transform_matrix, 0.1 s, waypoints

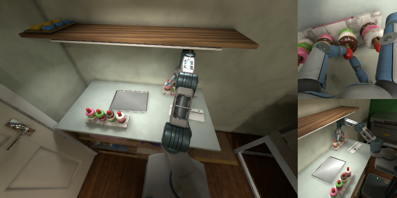R 759 13 146, 17 0 -98, 84 52 15, 18, tips 0 -17 157, 109 0 150, 0 20 157, -98 0 156. Base. Camera 17 174 708, 66 9 -75, 14 -99 0
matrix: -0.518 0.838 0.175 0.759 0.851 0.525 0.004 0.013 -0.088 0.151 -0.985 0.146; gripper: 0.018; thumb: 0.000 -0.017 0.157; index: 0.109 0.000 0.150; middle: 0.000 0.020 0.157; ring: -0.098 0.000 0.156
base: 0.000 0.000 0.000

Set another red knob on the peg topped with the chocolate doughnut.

matrix: -0.531 0.829 0.174 0.759 0.843 0.538 0.007 0.013 -0.088 0.150 -0.985 0.156; gripper: 0.028; thumb: 0.000 -0.023 0.157; index: 0.110 0.000 0.150; middle: 0.000 0.026 0.157
base: 0.000 0.000 -0.001
